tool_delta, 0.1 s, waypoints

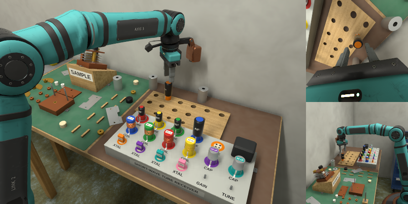R 62 464 815, 0 100 0, -31 0 95, 48. Camera 598, -1 59 81, 100 1 0

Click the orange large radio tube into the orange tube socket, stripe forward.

R500504508500500501500
